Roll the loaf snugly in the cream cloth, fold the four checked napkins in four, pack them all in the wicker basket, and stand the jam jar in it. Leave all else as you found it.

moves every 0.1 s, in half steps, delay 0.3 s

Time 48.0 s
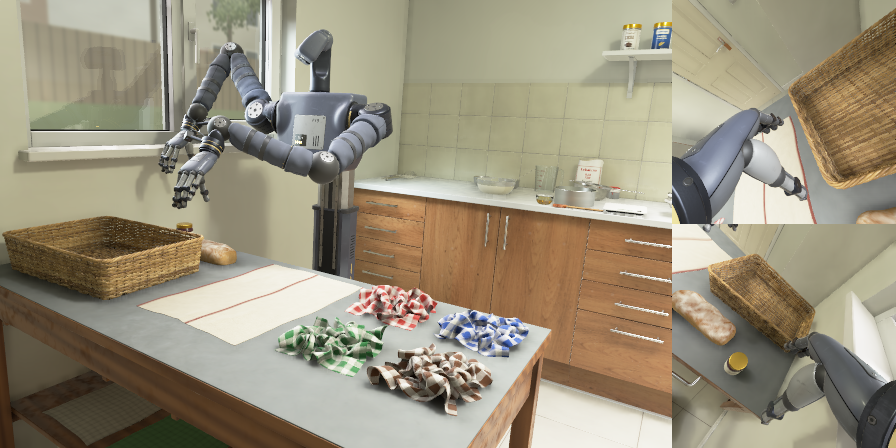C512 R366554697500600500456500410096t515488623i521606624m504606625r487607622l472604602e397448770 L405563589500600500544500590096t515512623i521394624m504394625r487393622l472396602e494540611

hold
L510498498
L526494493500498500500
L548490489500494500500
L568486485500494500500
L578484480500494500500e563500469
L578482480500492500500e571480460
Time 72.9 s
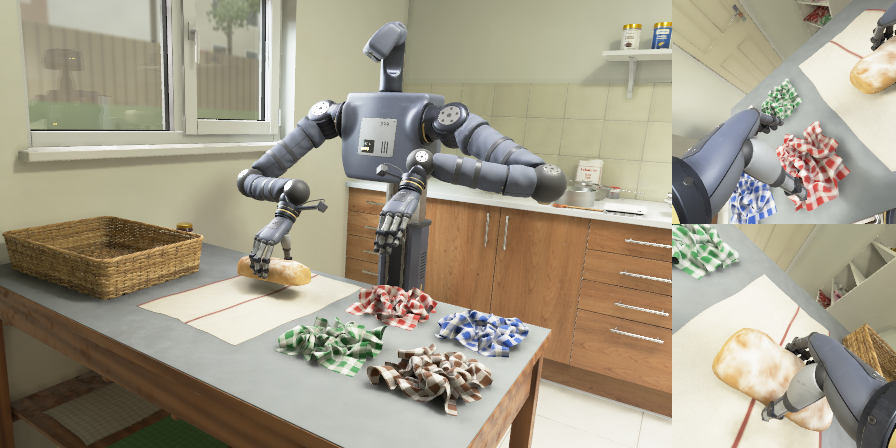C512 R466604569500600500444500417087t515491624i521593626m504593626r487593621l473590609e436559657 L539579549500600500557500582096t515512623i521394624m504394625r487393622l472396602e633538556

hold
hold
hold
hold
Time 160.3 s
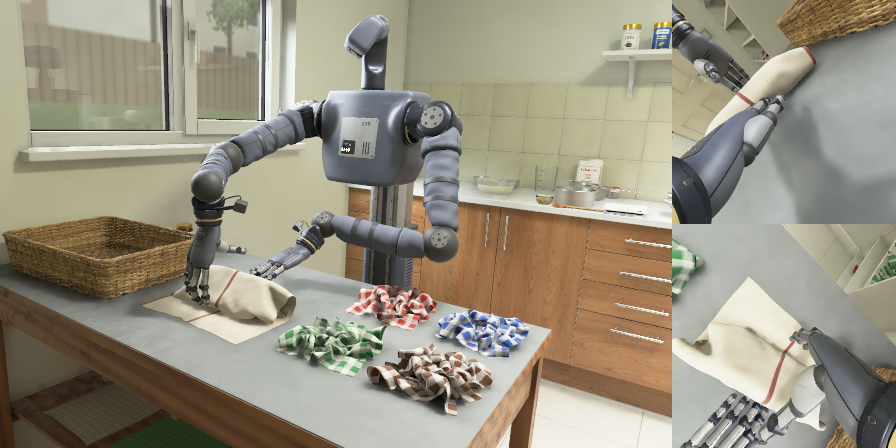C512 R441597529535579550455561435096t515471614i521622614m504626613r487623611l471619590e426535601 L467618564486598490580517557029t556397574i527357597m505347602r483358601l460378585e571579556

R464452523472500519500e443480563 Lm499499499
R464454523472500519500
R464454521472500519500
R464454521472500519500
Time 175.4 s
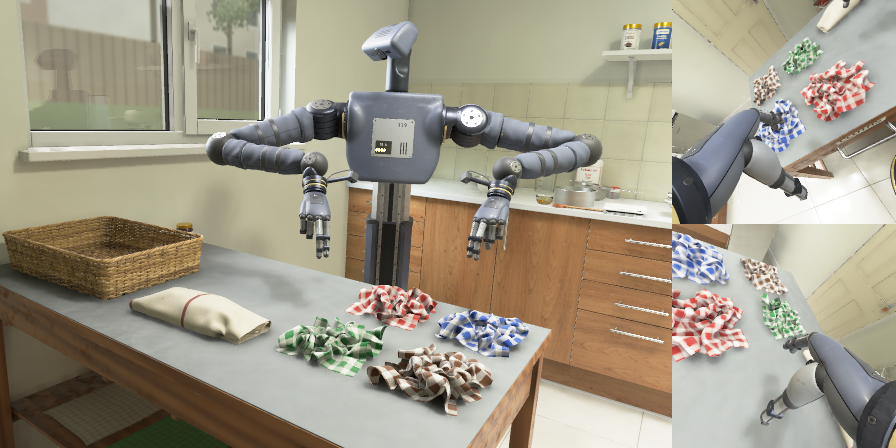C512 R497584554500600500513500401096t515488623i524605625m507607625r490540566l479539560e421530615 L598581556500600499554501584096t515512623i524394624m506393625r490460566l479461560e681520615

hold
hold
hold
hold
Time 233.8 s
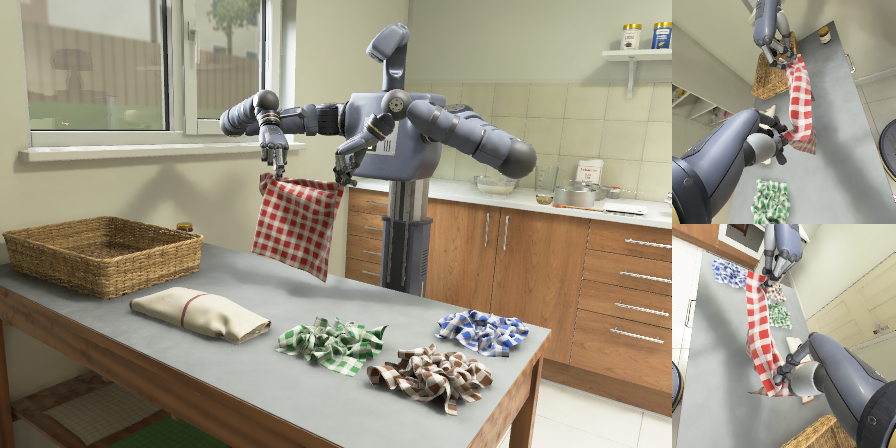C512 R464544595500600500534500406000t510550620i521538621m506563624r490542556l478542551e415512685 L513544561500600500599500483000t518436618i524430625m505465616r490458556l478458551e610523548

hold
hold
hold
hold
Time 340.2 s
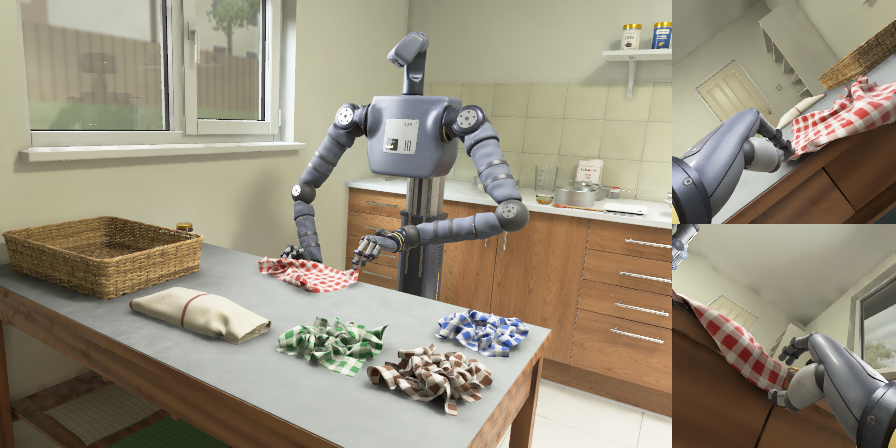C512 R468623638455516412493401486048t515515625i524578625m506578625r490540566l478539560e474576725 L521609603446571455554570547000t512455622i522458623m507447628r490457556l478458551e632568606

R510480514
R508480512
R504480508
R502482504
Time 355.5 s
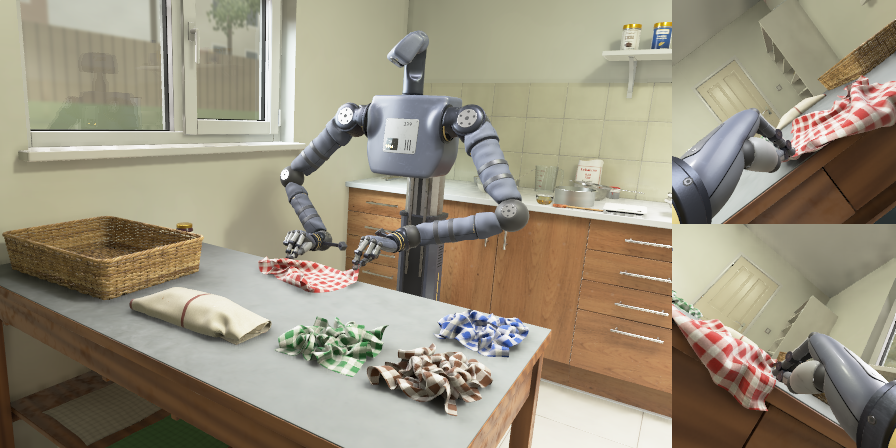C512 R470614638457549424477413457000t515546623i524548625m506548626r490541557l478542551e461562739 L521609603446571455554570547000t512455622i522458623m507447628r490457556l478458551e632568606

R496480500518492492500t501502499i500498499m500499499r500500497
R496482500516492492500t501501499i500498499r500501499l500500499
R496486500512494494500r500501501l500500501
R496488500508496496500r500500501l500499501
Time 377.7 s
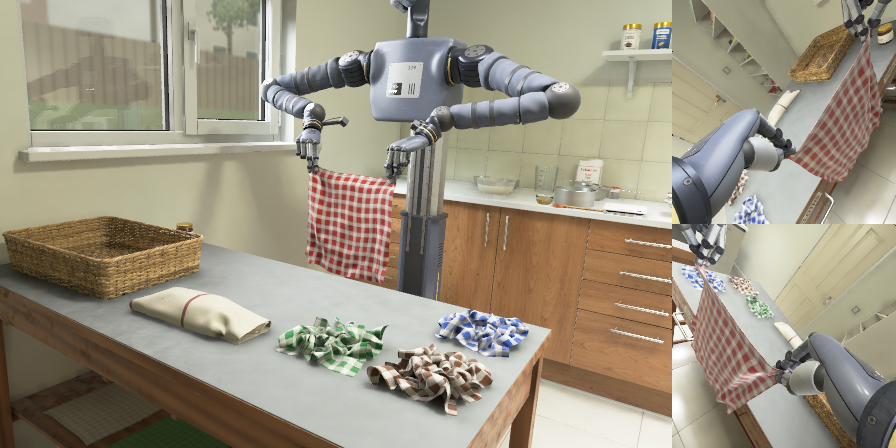C512 R485545644499598479492479403000t515544624i525551626m506547626r490542556l478542551e441482742 L544545604481598491588521542000t512453622i523457623m507447629r490457556l478458551e649487588

R496556500e502548498 L502554498e502546502
R496550500e500544500 L502548498e502542502
R496540502e500538502 L502540498e502538500
R496540502e500538502 L502538496e502538500
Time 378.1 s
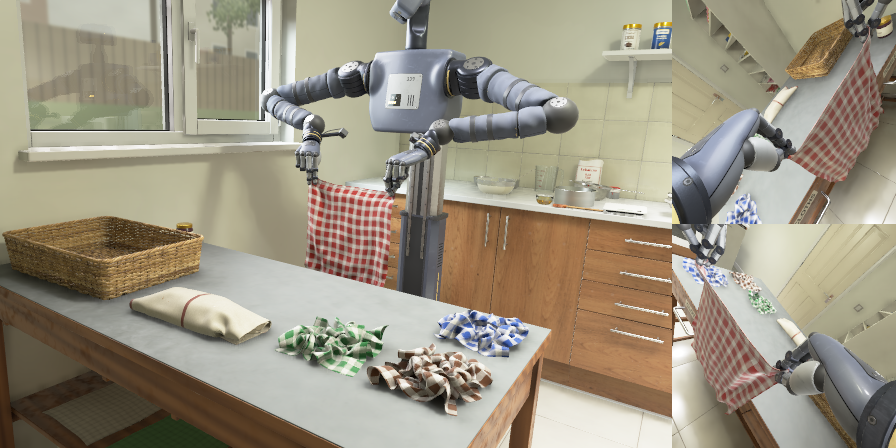C512 R485555644499598479492479403000t515544624i525551626m506547626r490542556l478542551e441491742 L544555604481598491588521542000t512453622i523457623m507447629r490457556l478458551e649496588

R496544502e500540502 L502542498e502540500
R496544502e500540502 L502540498e502540500
R494544502e500542502 L502542498e502540500
R494546502e500542502 L502544496e502542500
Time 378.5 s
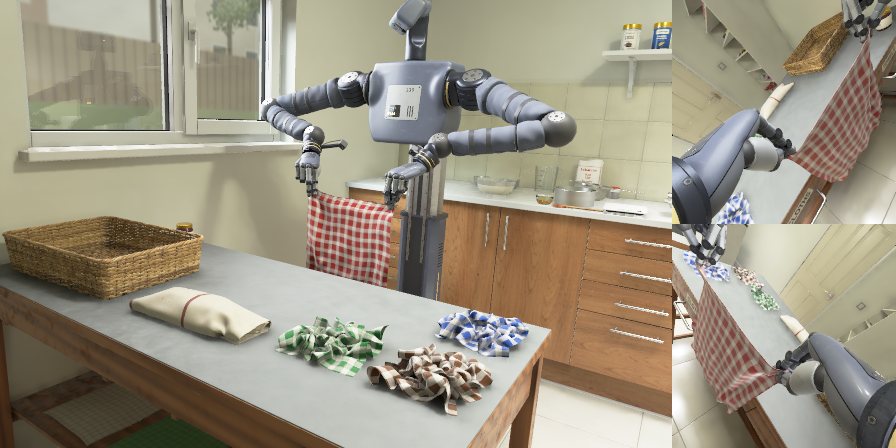C512 R485564644499598479492479403000t515544624i525551626m506547626r490542556l478542551e441500742 L544564604481598491588521542000t512453622i523457623m507447629r490457556l478458551e649506588

R496546502e500544500 L502544498e502544502
R496546502e500544500 L502544498e502544502
R496546502e500544502 L502544498e502542500
R494548500e500546502 L502546496e500544500
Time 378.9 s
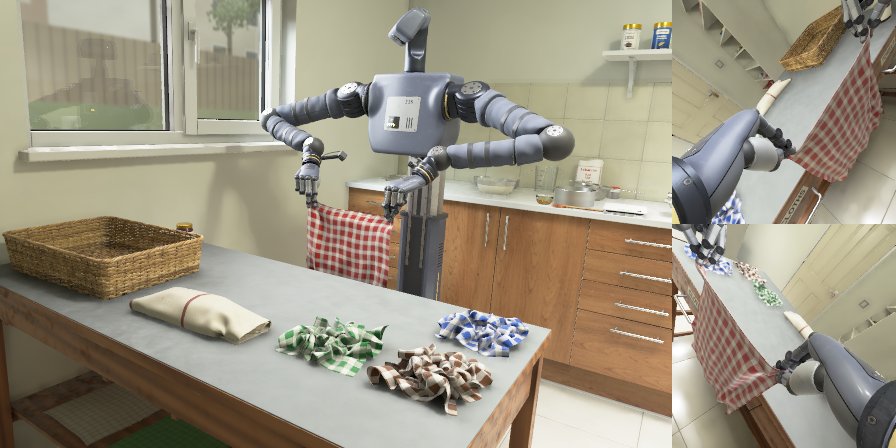C512 R485573644499598479492479403000t515544624i525551626m506547626r490542556l478542551e441509742 L544573604481598491588521542000t512453622i523457623m507447629r490457556l478458551e649515588

R494546500e500544502 L500544496e502544500
R496546502e500544502 L500544498e502544500
R496548502e500544502 L502546498e502544502
R496546502e500542502 L502544498e502542502
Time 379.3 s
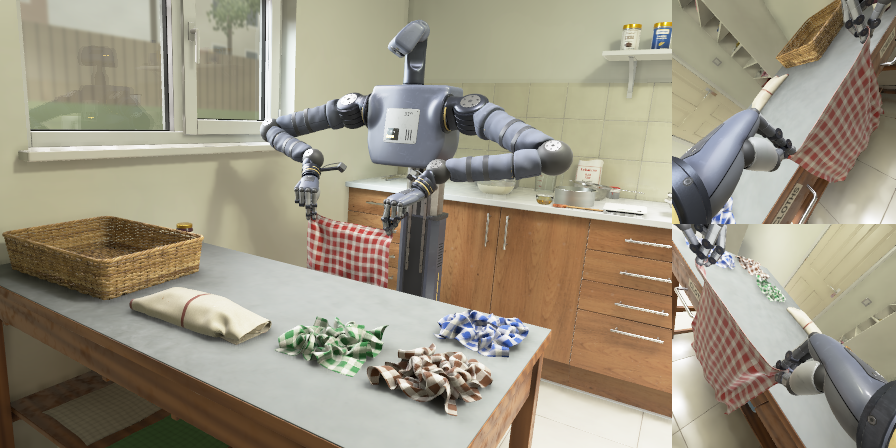C512 R485581644499598479492479403000t515544624i525551626m506547626r490542556l478542551e441519742 L544582604481598491588521542000t512453622i523457623m507447629r490457556l478458551e649524588

R496542502e500540500 L502540498e502538500
R494542502e500540502 L502540498e502538500
R494538502e500538502 L502538498e502538500
R496530502e498534502 L502530498e502534498
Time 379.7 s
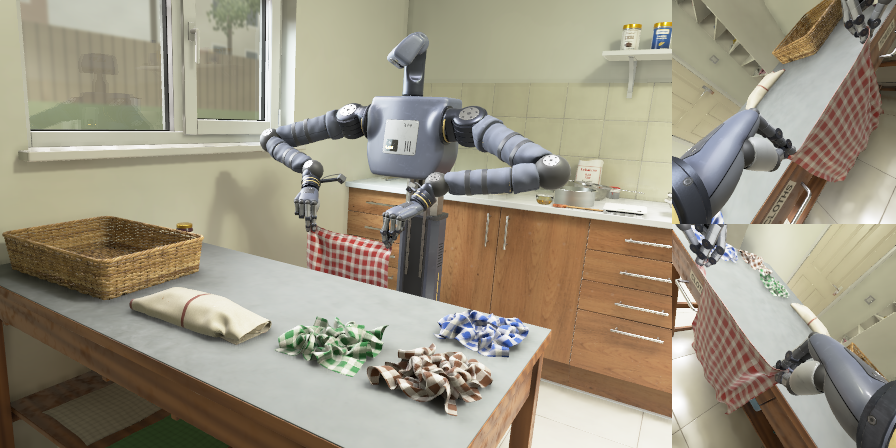C512 R485592644499598479492479403000t515544624i525551626m506547626r490542556l478542551e441529742 L544592604481598491588521542000t512453622i523457623m507447629r490457556l478458551e649534588

R496520502e500524502 L502518496e502522500
R496510500 L502508498
hold
hold
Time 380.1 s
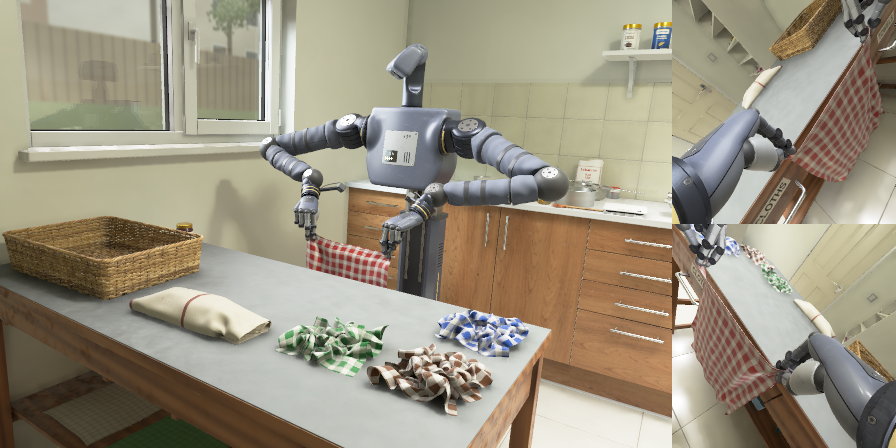C512 R485599644499598479492479403000t515544624i525551626m506547626r490542556l478542551e441537742 L544599604481598491588521542000t512453622i523457623m507447629r490457556l478458551e649542588

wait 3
R496504502
hold
R494504498 L500502494
R490506492 L494504488
R484506484 L490506480
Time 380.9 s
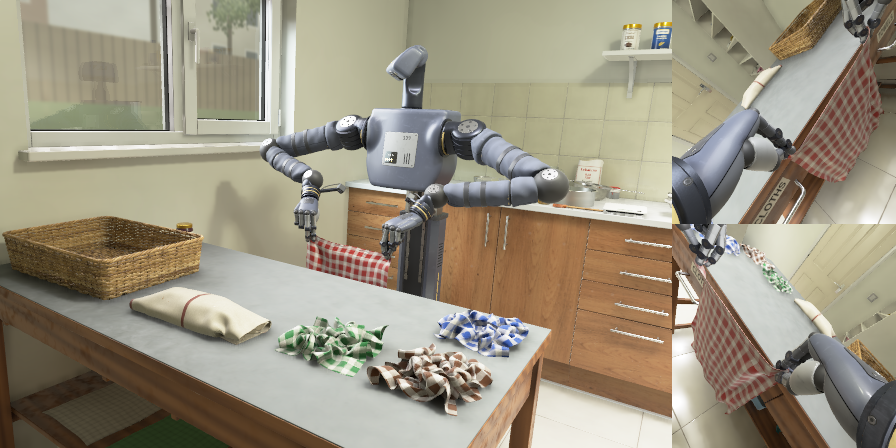C512 R485599644499598479492479403000t515544624i525551626m506547626r490542556l478542551e441538742 L544600604481598491588521542000t512453622i523457623m507447629r490457556l478458551e649543588

R477508476 L483508472
R473510471502504502500 L479508466500498500500
R473512469 L479508464
R473510469500504502500 L479508466498498500500
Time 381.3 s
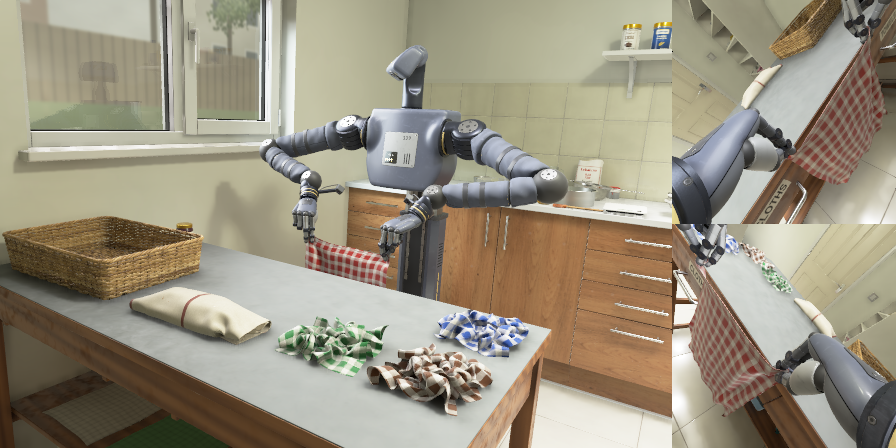C512 R484600643499598479492479403000t515544624i525551626m506547626r490542556l478542551e441538741 L543600602481598491588521542000t512453622i523457623m507447629r490457556l478458551e649543587

R473510469 L479510466
R475512471 L479510466498498498500
R475512471 L479508464
R473510471500504502500 L479506464500498500500
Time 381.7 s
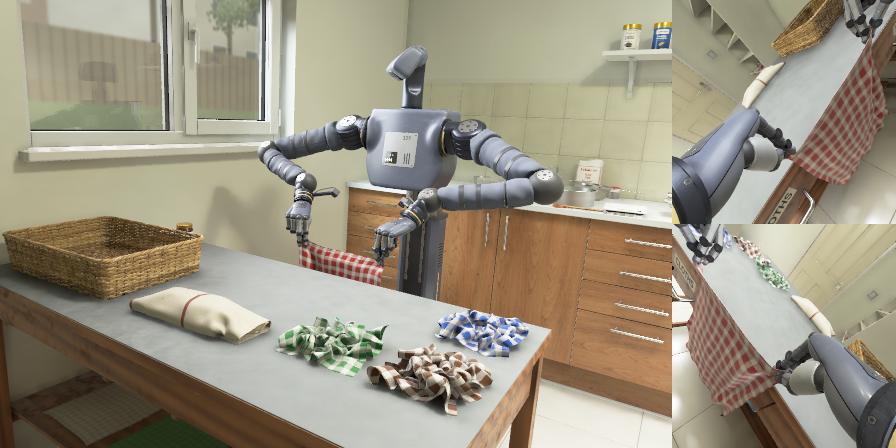C512 R479602636498598480491479403000t515544624i525551626m506547626r490542556l478542551e440540736 L538602595481598491588521543000t512453622i523457623m507447629r490457556l478458551e645544586

R473508469 L479506466
R473504469 L479504464498498502500
R471502469500504500500e495496474 L479500464e480496490
R471502469 L477500464498498500500e480494488
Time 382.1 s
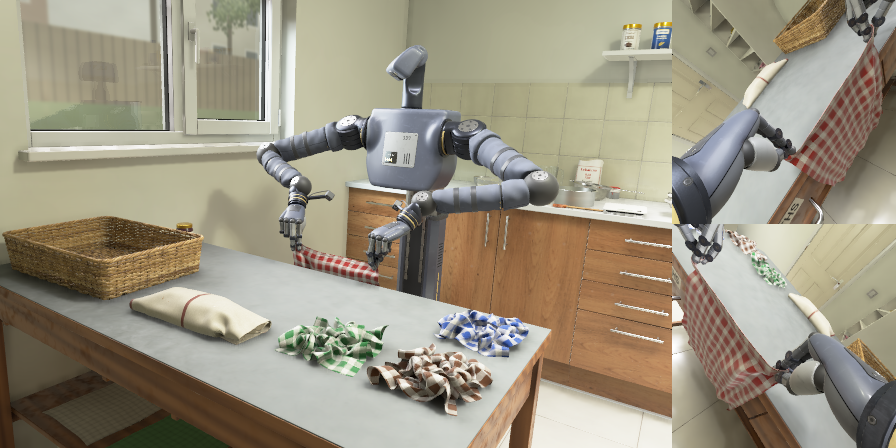C512 R474604629498598479489479403000t515544624i525551626m506547626r490542556l478542551e440542732 L533604588482598491587520544000t512453622i523457623m507447629r490457556l478458551e641545584

R473502469 L477500462498496500500e480496490
R473500469500504502500 L479500464
R473500469 L479498464
R473502469 L479498464
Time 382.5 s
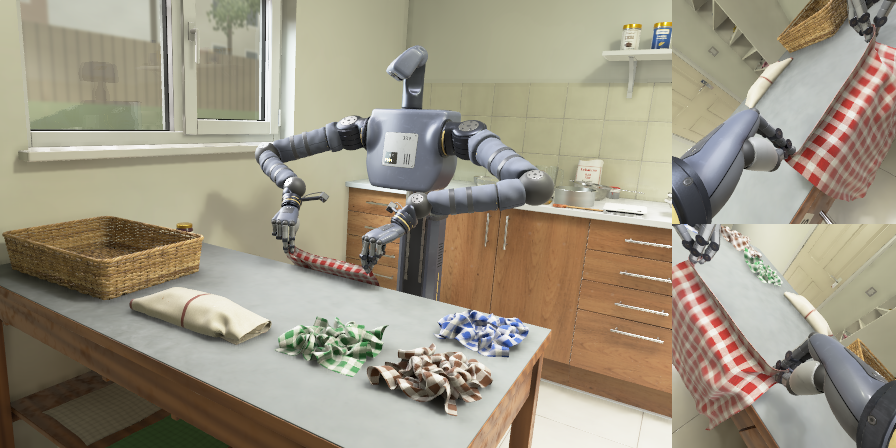C512 R469604622498598479488479403000t515543624i525551626m506547626r490542556l478542551e439541726 L528604581482598490587521545000t512453622i523457623m507447629r490457556l478458551e637544582

R471502467498502502500 L479500464498498502500
R471500467 L479500464
R471500469498504500500 L477500464
R471502471 L477498462498498500500
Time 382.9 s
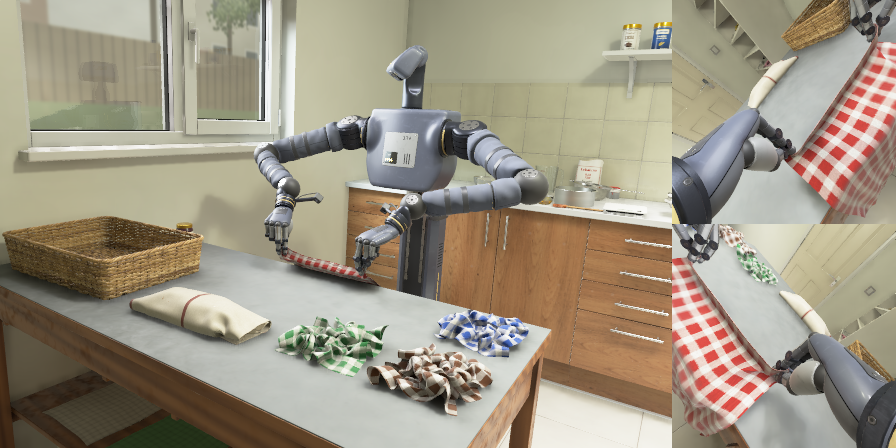C512 R465604615497598479487479403000t515543624i525551626m506547626r490542556l478542551e439541721 L524603574481598490586521546000t512453622i523457623m507447628r490457556l478458551e633544580

R473502469 L479500462
R473500469500504502500 L479498464498498502500
R473500469 L479498464
R473502469 L479500464498496500500e476492493
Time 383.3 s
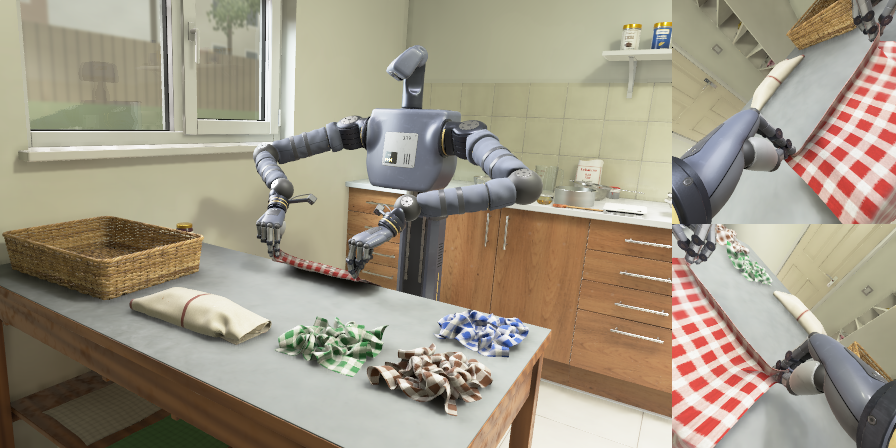C512 R460603608497597478486478404000t515543624i525551626m506547626r490542556l478542551e439542717 L519603567481598489585522547000t512453622i523457623m507447628r490457556l478458551e628544579

R473502469498502502500 L479500464
R471502469498504502500 L477500464
R471502469e501490472 L477500464500498502500
R473500469e501488472 L479498464
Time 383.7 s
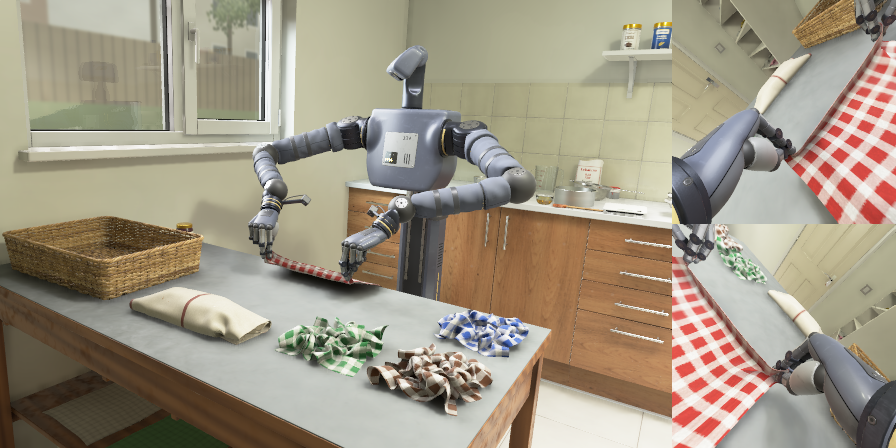C512 R456603602496597478485478404000t515543624i525551626m506547626r490542556l478542551e439541711 L515603561481597489585523548000t512453622i523457623m507447628r490457556l478458551e623543578

R473500469500504500500 L479498464
R473502469 L479500464498498500500
R473502469 L479500464
R473502469500504502500 L479500464498498500500
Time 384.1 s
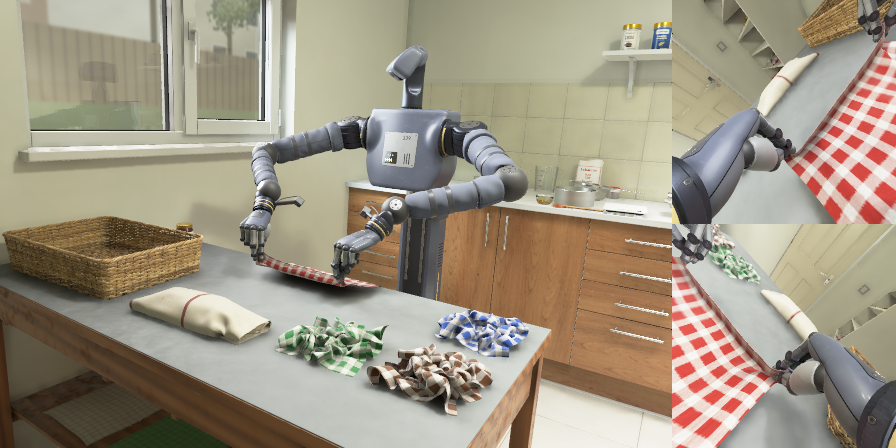C512 R450602594496597477484476404000t515543624i525551626m506547626r490542556l478542551e440540705 L509602553480597489584523549000t512453622i523457623m507447628r490457556l478458551e618542577

R473502469 L479500464498498502500
R473502469 L479500464498498502500
R473502471498502502500 L479500464498498500500
R473502471 L479500466498498500500
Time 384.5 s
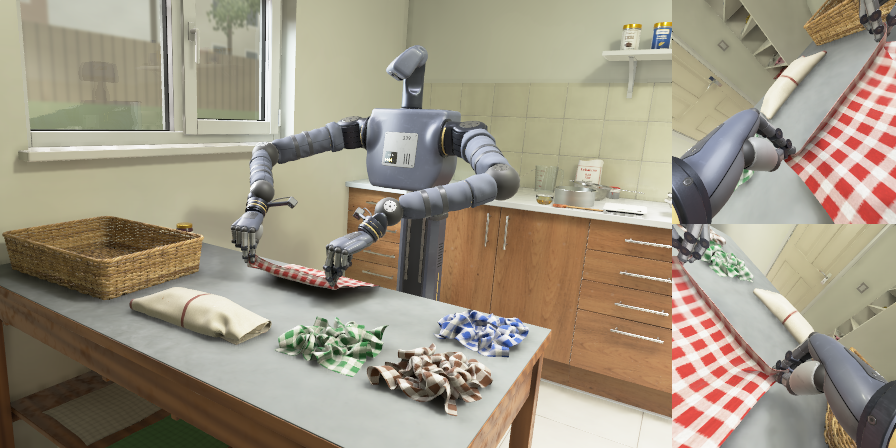C512 R445602587495597477482476405000t515543624i525551626m506547626r490542556l478542551e441539698 L504602546480597488583524550000t512453622i523457623m507447628r490457556l478458551e612541576

R471502471500504500500 L479500466498498500500
R473502469500504500500 L479500464498498500500e466492501
R473502469 L479498464e464488501
R473502469500502502500 L479500464498498500500e464492503
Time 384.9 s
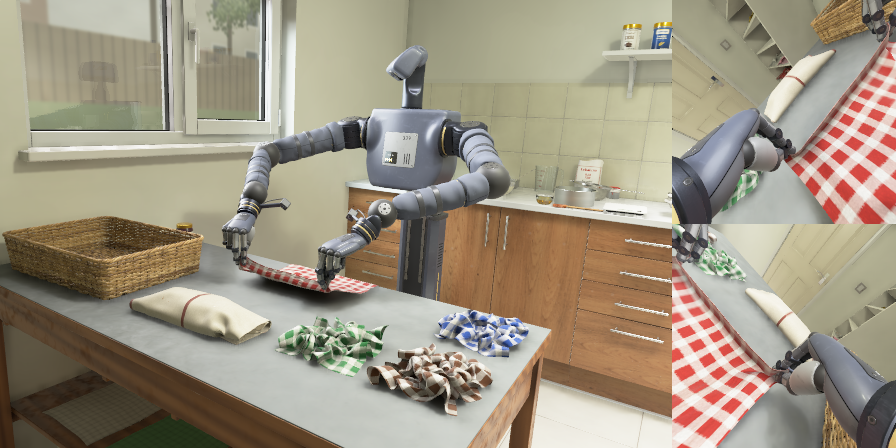C512 R441602581495597476482475405000t515543624i525551626m506547626r490542556l478542551e443539692 L500602540479597487583524551000t512453622i523457623m507447628r490457556l478458551e606540576

R473500469498504502500e515492464 L477500466498498502500e462494505
R477502472 L481500468
R480502480 L485498474498498500500
R486502488 L492500482
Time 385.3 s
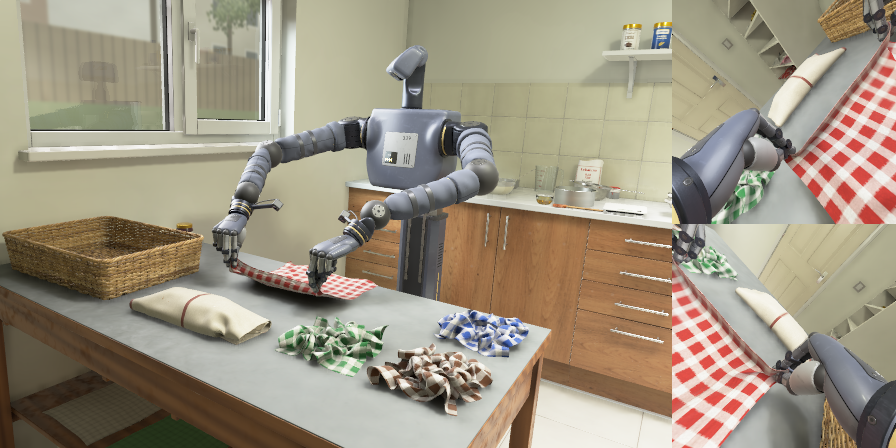C512 R435602572495597475480475405000t515543624i525551626m506547626r490542556l478542551e446537685 L494602532479597486582525552000t512453622i523457623m507447628r490457556l478458551e598538576

hold
R496502500
hold
hold
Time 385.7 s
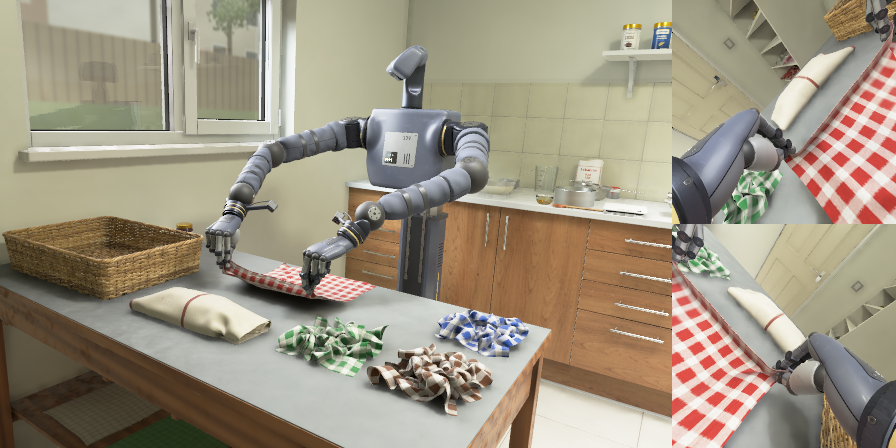C512 R432601568494597475479474406000t515543624i525551626m506547626r490542556l478542551e448536679 L491601528479597486581526552000t512453622i523457623m507447628r490457556l478458551e592537577

L502502498
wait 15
R502496508 L508494506
R508486516 L514486514500498500500
R517476526 L520476522
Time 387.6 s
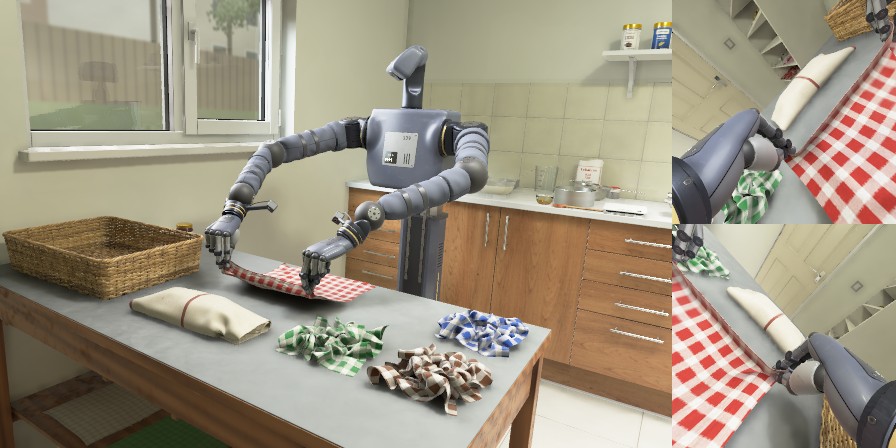C512 R432601568494597475479474406000t515543624i525551626m506547626r490542556l478542551e449536679 L491601527478597486581526552000t512453622i523457623m507447628r490457556l478458551e591537577

R521470532 L523468528
R523466534 L525464531
R523466534502502500500 L527466531
R525470537 L529470533
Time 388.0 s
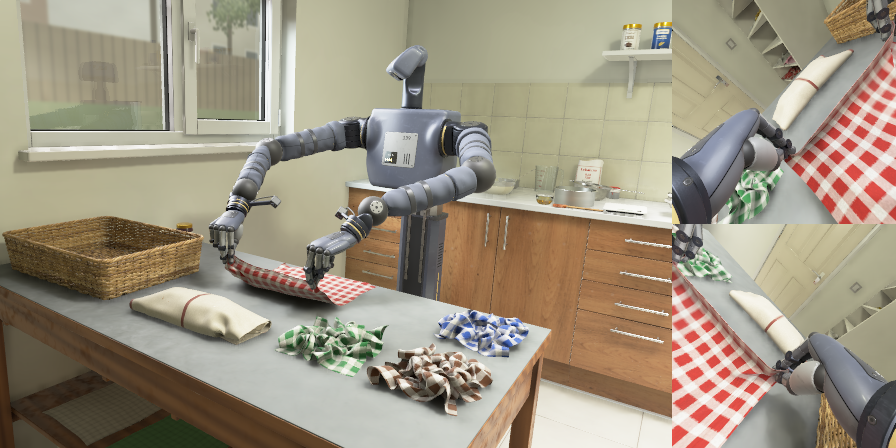C512 R435598572494597475479474406000t515543624i525551626m506547626r490542556l478542551e446535682 L494598531478597486581526553000t512453622i523457623m507447628r490457556l478458551e596537576

R527474541 L529474537
R529480545e483490542 L531480543e542490497
R531484547e485490544 L535484547
R533486549 L535486547
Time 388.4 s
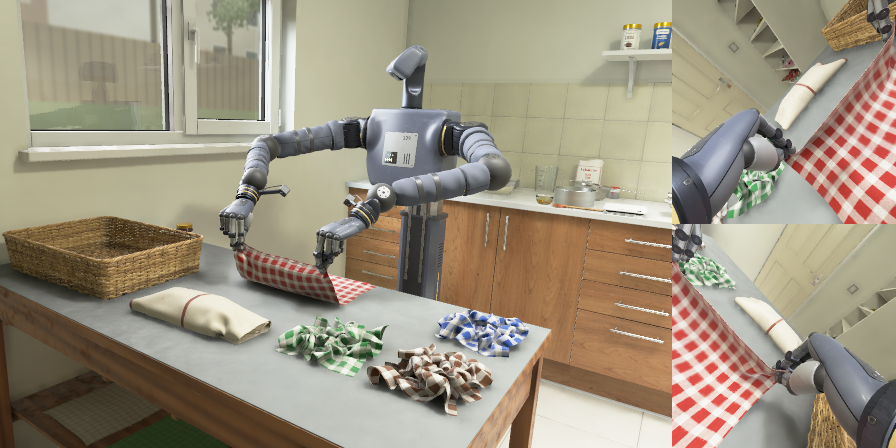C512 R440591579494597475479474406000t515543624i525551626m506547626r490542556l478542551e442533691 L499591538478597486581526553000t512453622i523457623m507447628r490457556l478458551e605534575

R533488549 L535488547
R531494547 L533492545
R529500545 L531500543
R529510541 L529508541
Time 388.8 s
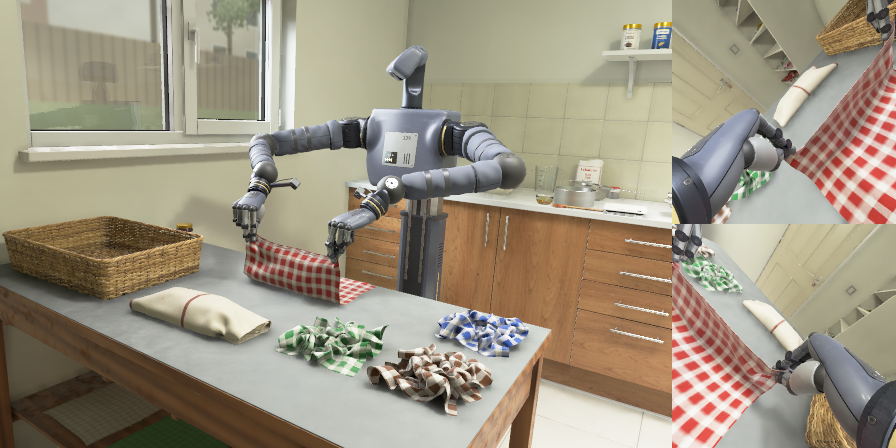C512 R447587589494597475479474406000t515543624i525551626m506547626r490542556l478542551e439531700 L506587548478597485581526553000t512453622i523457623m507447628r490457556l478458551e615533574

R527516539 L529514539
R525518539 L527516537
R525516539 L527518537
R527516539e499506528 L527516537e522506506
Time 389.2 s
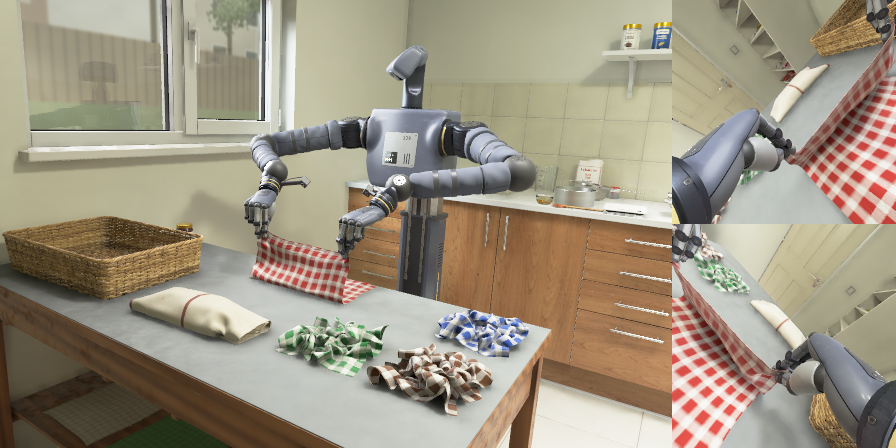C512 R454587598494597475479474406000t515543624i525551626m506547626r490542556l478542551e437533708 L512587557478597485581526553000t512453622i523457623m507447628r490457556l478458551e622535575

R525516537e499504526 L527514537e522504506
R521514532e500506522 L521512530
R515510524e500504516 L516510522
R506506512
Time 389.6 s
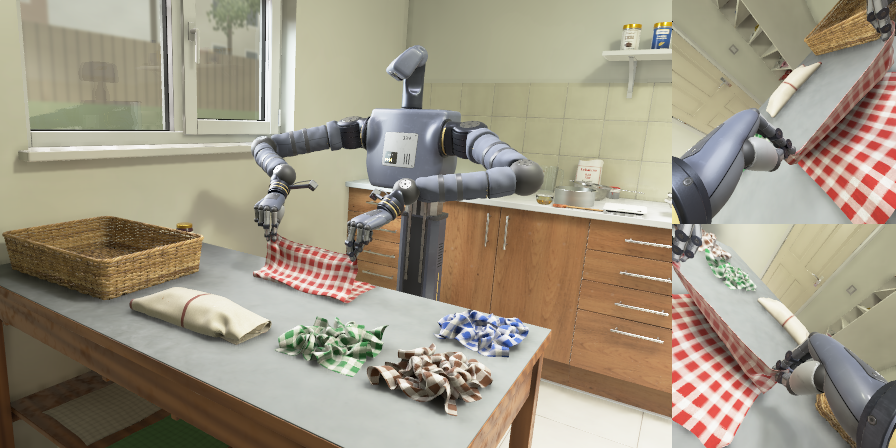C512 R458591605494597475479474406000t515543624i525551626m506547626r490542556l478542551e437535714 L517591565478597485581526553000t512453622i523457623m507447628r490457556l478458551e627537577

L502502504
hold
hold
hold
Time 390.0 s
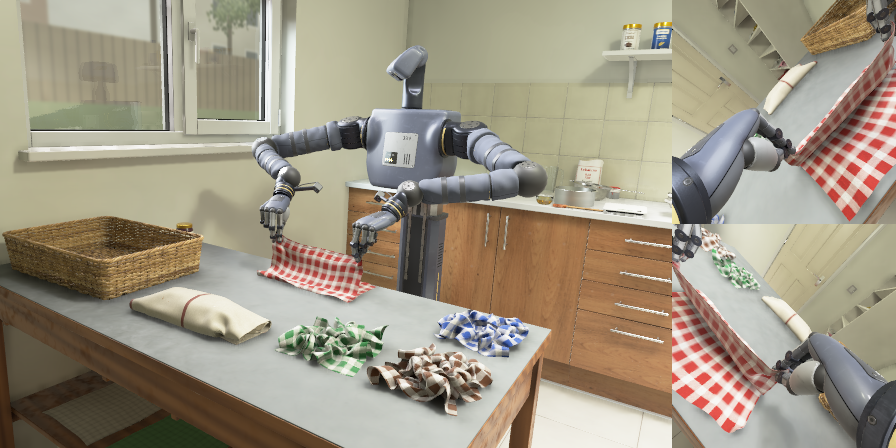C512 R462593610494597475479474406000t515543624i525551626m506547626r490542556l478542551e437536717 L521593570478597486581526553000t512453622i523457623m507447628r490457556l478458551e630538578

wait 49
R502506506496500500500 L506508506498500502500
R506516514494500500500 L512516516496500506500
R510524520490500502500 L519524526496500508500
R513530524488500504500 L521530532494500510500
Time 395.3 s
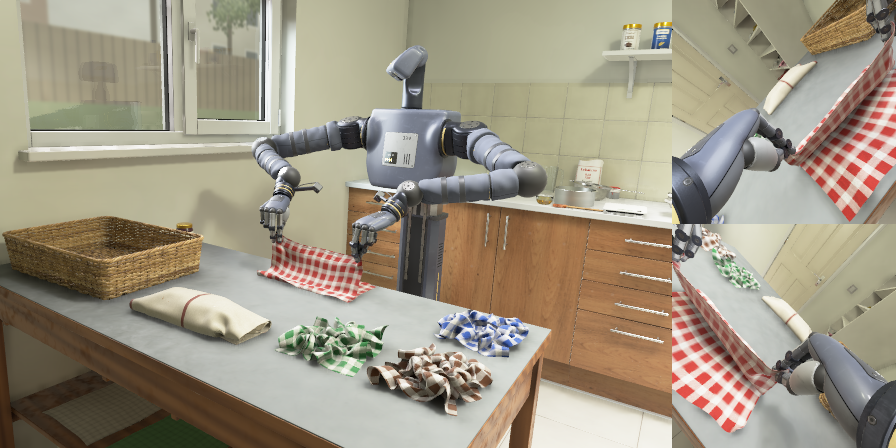C512 R462593610494597475479475406000t515543624i525551626m506547626r490542556l478542551e437536717 L521593570479597486581526553000t512453622i523457623m507447628r490457556l478458551e630538578

R513534526486500502500 L523534536492500512500
R515536526486500502500 L523534536492500512500
R515532524486498502500 L521532532492500510500
R510530520488498502500 L519530526494500508500
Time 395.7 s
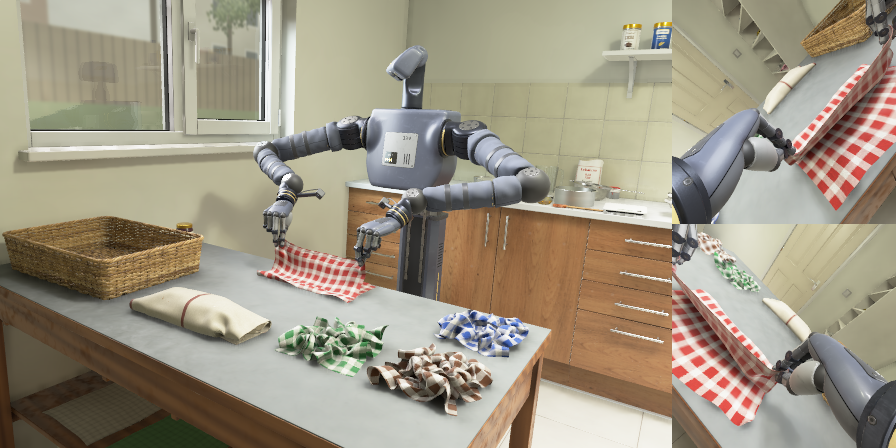C512 R464597613493595469479468408000t515543624i525551626m506547626r490542556l478542551e438541722 L524598574473595483579532552000t512453622i523457623m507447628r490457556l478458551e634544581

R506526516492500502500 L514526522494500508500
R504524512494502502500 L510524516494500508500e510516514
R504522510492502502500 L510524514496500506500
R506524512492500502500 L510524514496500504500
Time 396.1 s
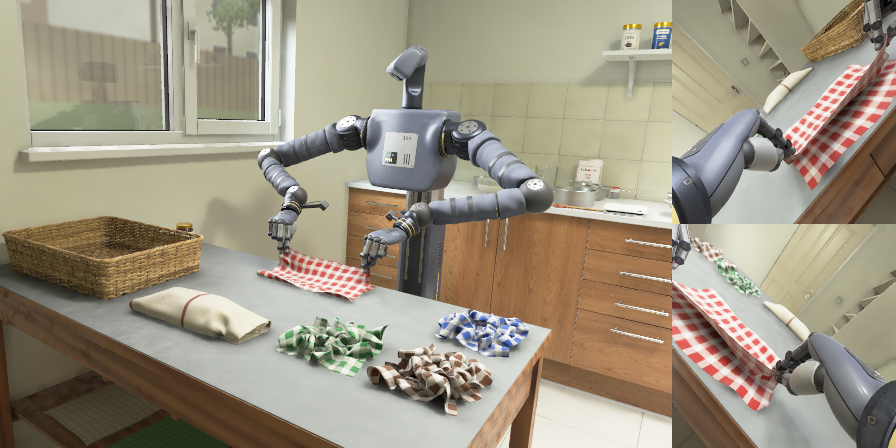C512 R467604618492591460480459411000t515543624i525550626m506547626r490542556l478542551e441547729 L528604581466591478576541551000t512453622i523457623m507447628r490457556l478458551e640551586

R506524512494500502500 L508522514496500506500
R506522512494500502500 L508522514496500506500
R504518510494500500500 L508518512498500504500
R502514508496500500500 L506512508498500504500
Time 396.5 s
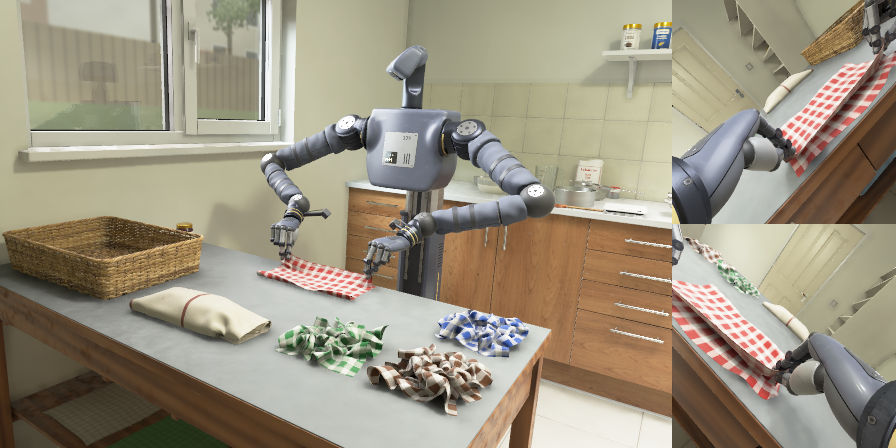C512 R468609620490589456480454413000t515543624i525550626m506547626r490542556l478542551e444552732 L530609584462589475574545549000t512453622i523457623m507447628r490457556l478458551e642555589

R502508504e500500500 L504506504
hold
L500500500
hold
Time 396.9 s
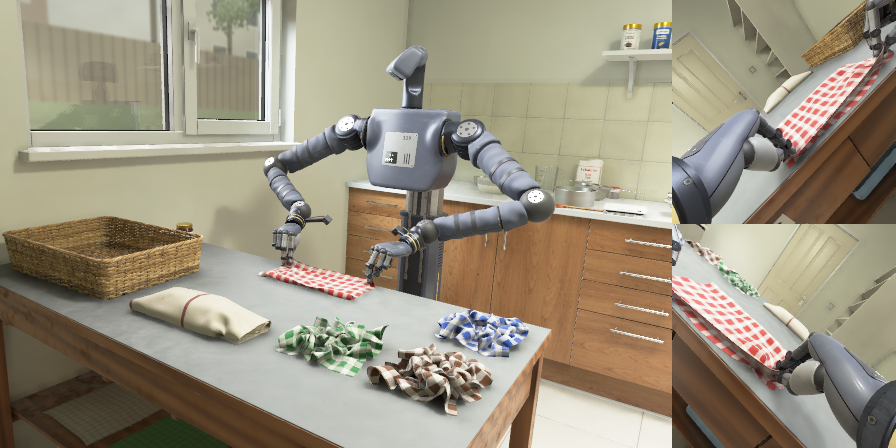C512 R469613622490587452481450415000t515543624i525550626m506547626r490542556l478542551e446555735 L531613586458587473572550548000t512453622i523457623m507447628r490457556l478458551e643558592

hold
hold
hold
hold
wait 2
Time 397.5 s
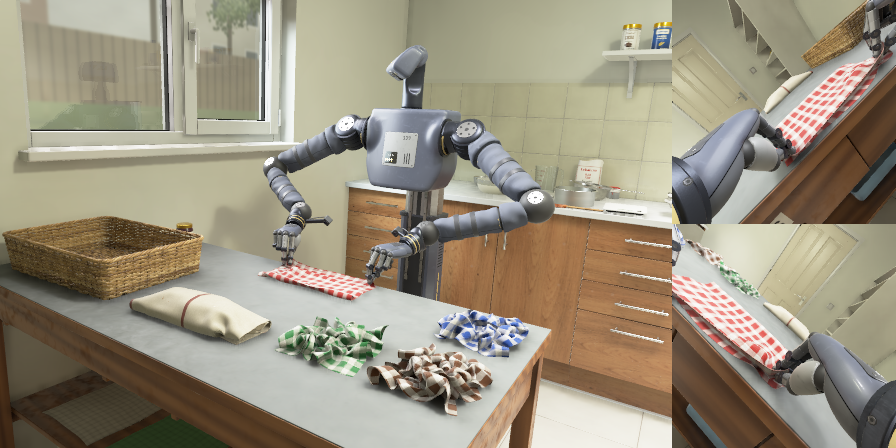C512 R469613622489587452481450415000t515543624i525550626m506547626r490542556l478542551e446555734 L531614587458587473572550548000t512453622i523457623m507447628r490457556l478458551e644558592

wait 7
R500500502
R502500504
R502500506
R504500506 L502498500t508471483i494513493m497523486
R504498506t503524488i495489495m499491493r500500502l500499501 L502496500498502500500t506482490i498505497m498515489r500501502l500501501
R502496506t501500497i498504499m500511500r500498506l500499503 Lt504505500i501489501m500496497r500501504l500501503
R500494504t500483500i499517500m501523501l501497506 L500494500t503522503i501477502m500486498r500504507l501502507
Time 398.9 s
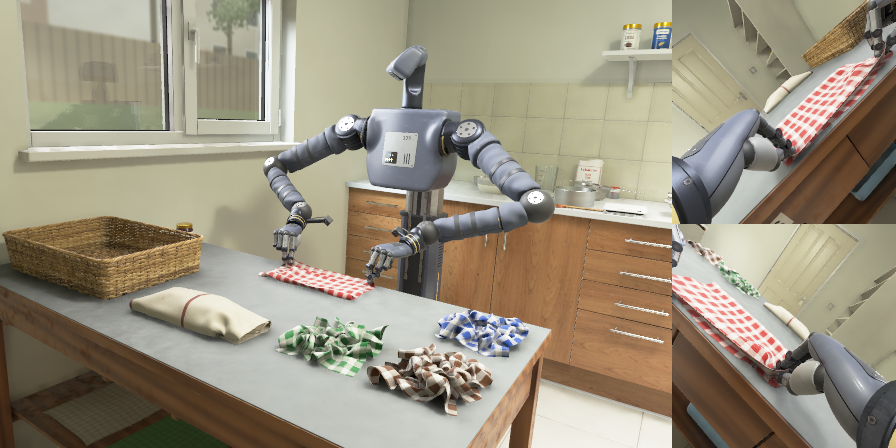C512 R469614623489587452481450415000t515543624i525550626m506547626r490542556l478542551e446555735 L531614587458587473572550548000t512453622i523457623m507447628r490457556l478458551e644558592

R500494502t500478501i500517500m502517500r500499507l501498507 L500494500t503525503i500476502m500484498r500502507
Rt500480502i500515499m502514499 L500494502t502523502i499481500r500501505
R502496500t500492501i500505499m501505499r500500502 Lt500508500i499493500m500495499r500499503l500500502
Rt500499500m500502500r500500502 Lt500501500r500500502
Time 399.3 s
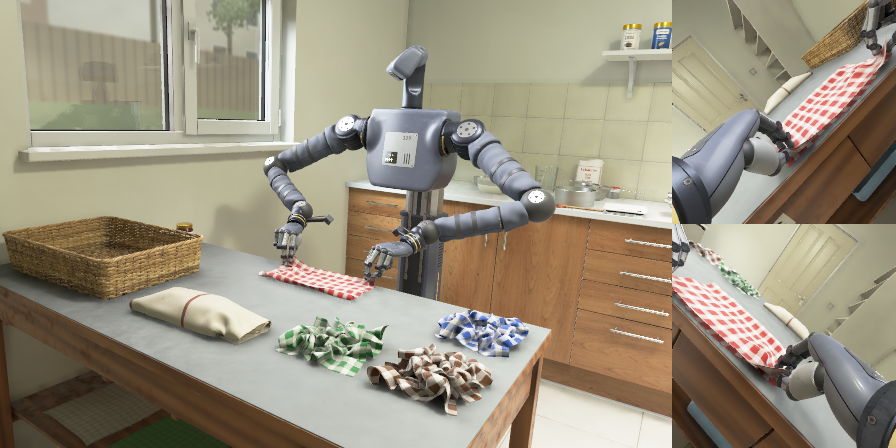C512 R470613624489587452481450415010t515536623i524561626m505563626r490541562l479539556e446554736 L531613587458586472572550547009t514464623i524441625m507438626r490460562l479460556e644558592

R502498500 L500498500m500501500l500500501
Rt500501500r500500501 Lt500498500i500501500
R502498502 L502498502
R502496508 L506496504
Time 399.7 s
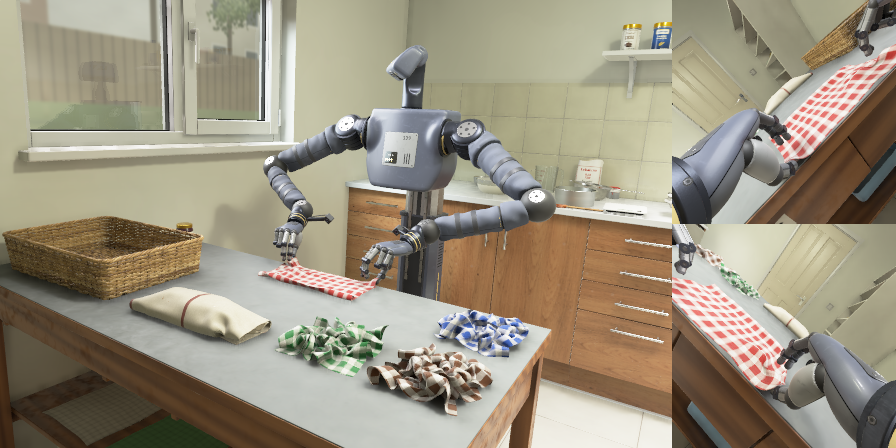C512 R470612624489587452481450415031t515523624i524570625m506570625r490540566l479539559e446554736 L531612587458586472572550547032t515477624i523430625m506430625r490460566l479461559e644558592

R504494516 L510496508
R507494526 L516494512
R507492532t500495500i500505500m500505500 L522490514500498498500t500505500i500495500m500495500
R507486530502498500500t500490500i500510500m500510500 L518484512502496498500t500510500i500490500m500490500
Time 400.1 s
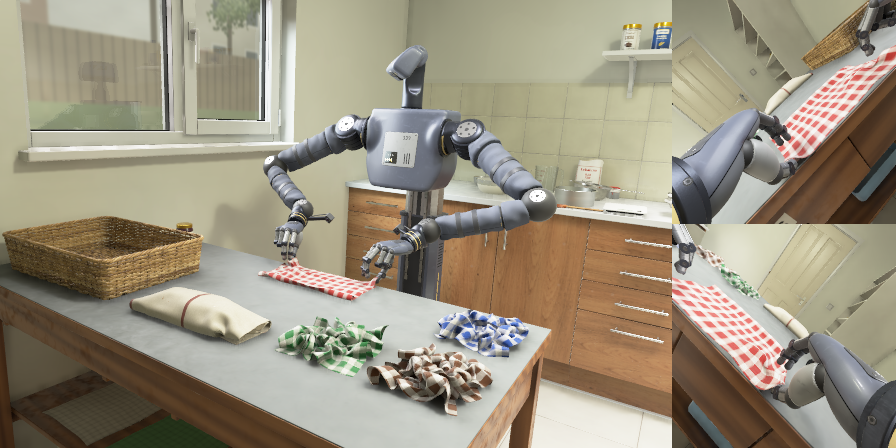C512 R470612625489587452481450415030t515524624i524569625m506569625r490540566l479539559e446553736 L532611587458586472572550547030t515476624i523430625m506431625r490460566l479461559e645557592

R506480522506498500500 L512480510504496496500
R502472512510496498500 L506474504506494492500
R500468504514496498500 L502468500506490490500
R500464502516496498500 L498464498506488490500
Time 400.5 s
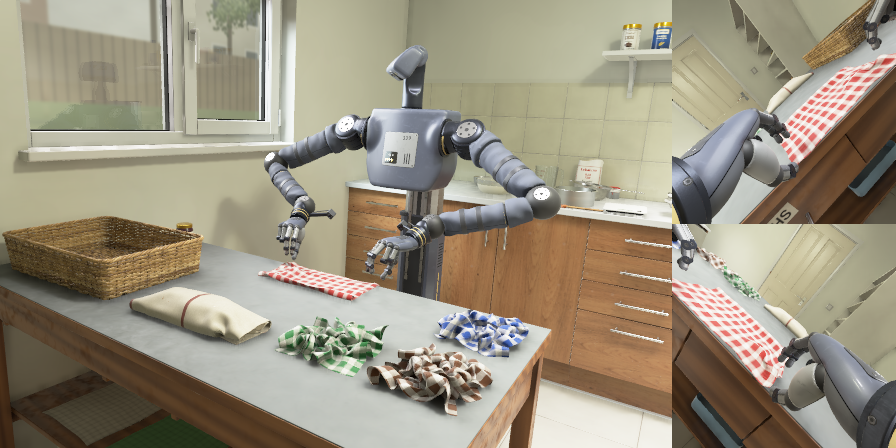C512 R472609631490587452481451415044t515518624i524577625m506576625r490540566l479539559e445551741 L536609590459587473572549549044t515482624i523423625m506424625r490460566l479461559e648556593

R498464500516494498500 L498464498508490490500e482486480
R492464492518490498500 L494468494508490492500e478484478
R488464482520484498500 L490474488508490492500e474488481
R479462468522476500500 L482478478508492492500
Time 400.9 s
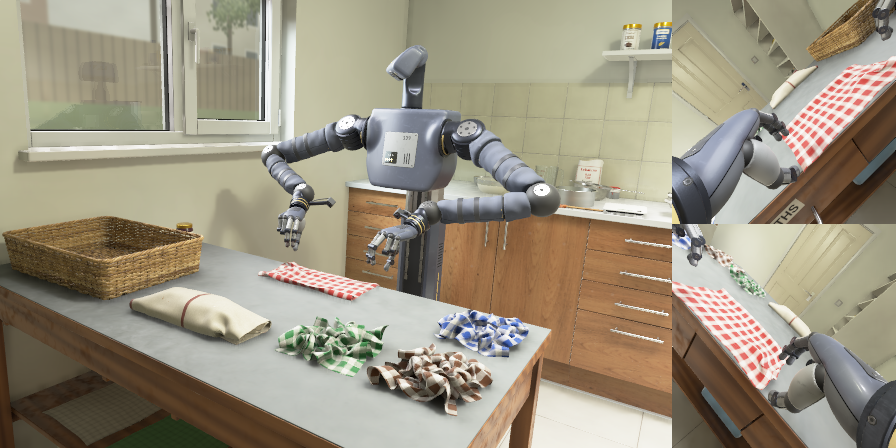C512 R472602633492592461483461410050t515514624i524579625m506579625r490540566l479539559e443544741 L537602590468591474571542556050t515485624i523420625m506421625r490460566l479461559e646554591

R473462461524472499500 L475482471506492492500
R471460457524470499500e479436442 L473484469506492494500
R473460457522470500500e483438442 L473484471506492494500
R477464462518476500500 L479488476504494494500
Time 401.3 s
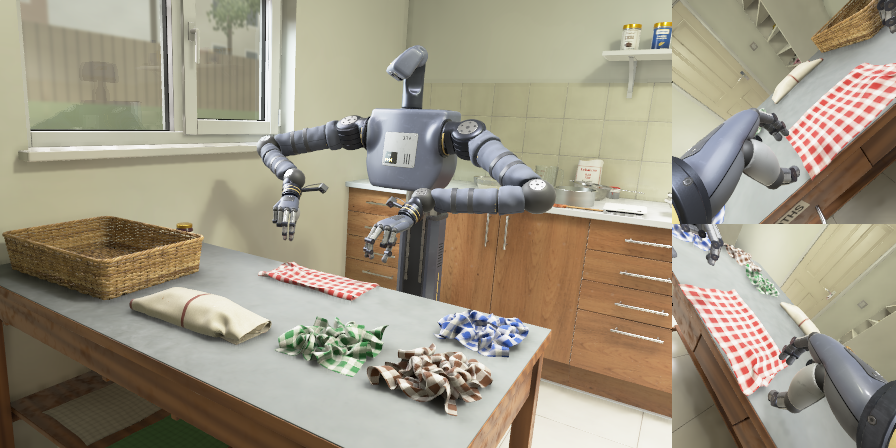C512 R469594629497597475496475403050t515514624i524579625m506579625r490540566l479539559e439535736 L534597587475594477570534563050t515485624i523420625m506421625r490460566l479461559e641551586

R485476474514482498500 L484490484504496496500
R494488488 L492494492
R498494498502496500500
hold
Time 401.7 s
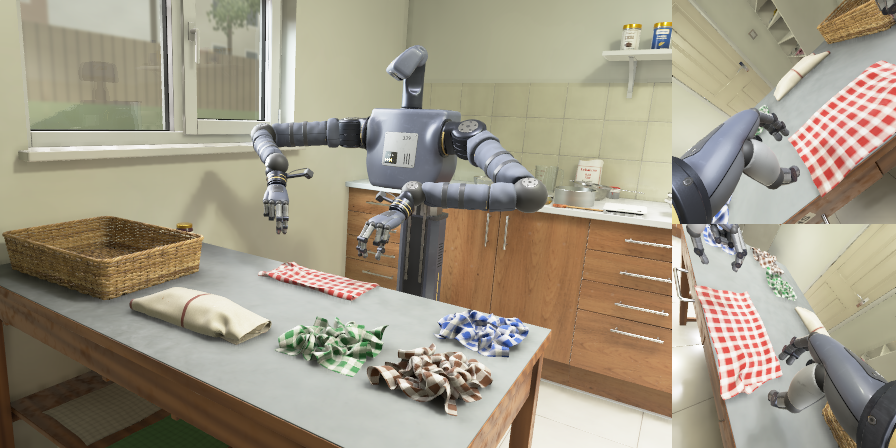C512 R464587621501599489515489402050t515514624i524579625m506579625r490540566l479539559e435524725 L529594581480596480568528568050t515485624i523420625m506421625r490460566l479461559e634550583

hold
R508504492500496500500t500496500i500504500m500504500 L506498498500504500500
R516508484500490500500t500488500i500513500m500513500 L512496494500510498500
R525510475502482500500t500480500i500519500m500520500 L518494490502516496500
